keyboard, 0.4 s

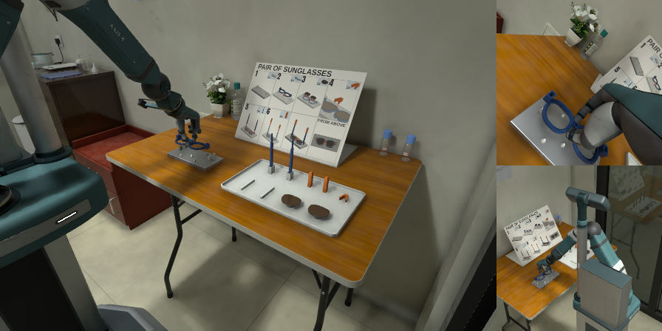R -199 371 865, 1 100 0, 54 -1 84, 5, tips 15 32 124, 16 59 125, 7 45 65. Base. Camera 433, -1 48 88, 100 2 0

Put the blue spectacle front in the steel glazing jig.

> d8 f10 s5 i1 e1 l1 x5
